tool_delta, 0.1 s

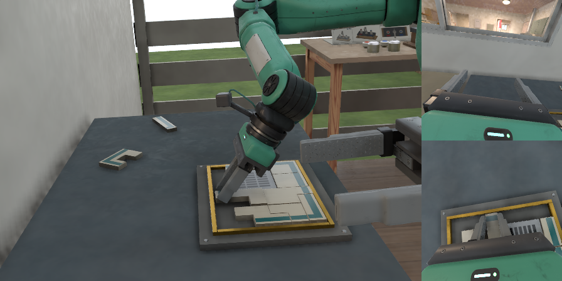R 7 381 725, -56 83 -2, -5 0 100, 28. L 88 158 320, -100 7 -1, -1 7 100, 110. Base. Camera 414, -2 36 93, 100 5 0

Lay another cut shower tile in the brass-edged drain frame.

R498500502500500500489 L500500500500500500500 B500500500
